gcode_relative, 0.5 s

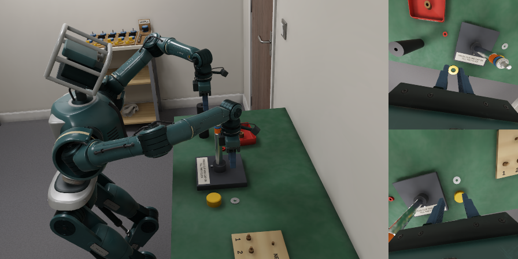R 560 -148 177, 0 -1 -100, 1 -100 1, 42. L 482 119 265, 0 0 -100, 1 -100 0, 22. Base. Camera 462 -1280 1015, -2 85 -52, 100 -2 -8

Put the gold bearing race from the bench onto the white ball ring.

T1 G91 G1 X4.2 Y-16.6 Z-106.5
T2 G91 G1 X32.2 Y-90.7 Z17.6 A0.0 B0.0 C0.0 S0.4
